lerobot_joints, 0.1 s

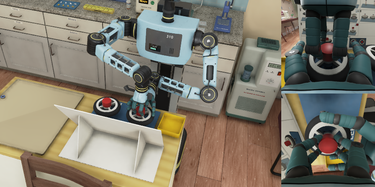R joints 95 16 -98 89 -85 84 77, 461 -7 99, 0 0 -100, -100 9 0, 25, tips 20 -20 129, 19 21 130, -19 21 130, -19 -21 130. L joints 34 19 -86 117 -47 -92 172, 452 -6 99, 99 0 -13, 0 -100 1, 112, tips 19 66 131, 19 -66 131, -19 -66 131, -19 66 131. Torso joints 691. Base. Camera 1495 290 1112, -73 -21 -64, -31 95 4
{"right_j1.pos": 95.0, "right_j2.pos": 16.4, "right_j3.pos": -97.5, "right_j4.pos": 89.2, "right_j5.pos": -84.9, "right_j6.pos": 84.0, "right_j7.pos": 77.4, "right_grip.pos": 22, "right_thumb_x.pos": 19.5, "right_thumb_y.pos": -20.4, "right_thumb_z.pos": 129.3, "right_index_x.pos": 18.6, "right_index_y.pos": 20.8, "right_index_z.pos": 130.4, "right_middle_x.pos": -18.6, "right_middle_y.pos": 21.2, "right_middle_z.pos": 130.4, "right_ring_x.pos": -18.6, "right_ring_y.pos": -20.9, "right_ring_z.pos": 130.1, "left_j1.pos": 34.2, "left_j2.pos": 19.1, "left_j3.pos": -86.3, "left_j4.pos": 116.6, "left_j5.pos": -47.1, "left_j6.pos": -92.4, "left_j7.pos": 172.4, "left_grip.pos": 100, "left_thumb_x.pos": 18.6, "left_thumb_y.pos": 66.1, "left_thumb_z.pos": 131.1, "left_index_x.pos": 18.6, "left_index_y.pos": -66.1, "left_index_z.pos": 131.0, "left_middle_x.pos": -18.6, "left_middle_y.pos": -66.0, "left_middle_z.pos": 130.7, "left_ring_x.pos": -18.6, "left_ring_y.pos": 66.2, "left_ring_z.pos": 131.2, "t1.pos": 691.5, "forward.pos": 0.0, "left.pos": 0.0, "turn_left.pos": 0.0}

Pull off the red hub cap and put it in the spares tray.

{"right_j1.pos": 95.6, "right_j2.pos": 16.3, "right_j3.pos": -97.2, "right_j4.pos": 89.3, "right_j5.pos": -84.5, "right_j6.pos": 84.6, "right_j7.pos": 77.5, "right_grip.pos": 9, "right_thumb_x.pos": 17.9, "right_thumb_y.pos": 8.8, "right_thumb_z.pos": 114.3, "right_index_x.pos": 18.6, "right_index_y.pos": -23.2, "right_index_z.pos": 100.2, "right_middle_x.pos": -18.6, "right_middle_y.pos": -23.5, "right_middle_z.pos": 100.0, "right_ring_x.pos": -18.6, "right_ring_y.pos": 23.3, "right_ring_z.pos": 100.0, "left_j1.pos": 34.2, "left_j2.pos": 19.1, "left_j3.pos": -86.3, "left_j4.pos": 116.5, "left_j5.pos": -47.1, "left_j6.pos": -92.4, "left_j7.pos": 172.5, "left_grip.pos": 100, "left_thumb_x.pos": 18.6, "left_thumb_y.pos": 66.1, "left_thumb_z.pos": 131.1, "left_index_x.pos": 18.6, "left_index_y.pos": -66.1, "left_index_z.pos": 131.0, "left_middle_x.pos": -18.6, "left_middle_y.pos": -65.2, "left_middle_z.pos": 131.3, "left_ring_x.pos": -18.6, "left_ring_y.pos": 65.1, "left_ring_z.pos": 131.7, "t1.pos": 691.5, "forward.pos": 0.0, "left.pos": 0.0, "turn_left.pos": 0.0}
